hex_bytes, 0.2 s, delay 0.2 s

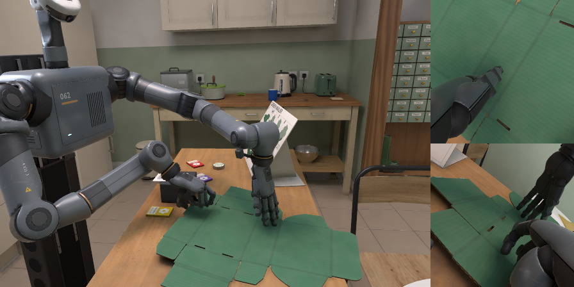R -73 487 877, 7 100 2, 99 -7 -15, 35, tips 18 11 111, 27 79 110, 6 44 75, -13 40 67. L 82 455 865, -51 74 43, -58 -67 46, 28, tips 58 -103 74, 33 -140 100, 6 -156 98, -22 -144 97. Base. Camera 522, -1 30 95, 100 3 0

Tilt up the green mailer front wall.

7F58726D194B83F7F4CE87F98107F9800800800800800800800800800800800800800800800BE1800800800800800800800800800800800800800800800
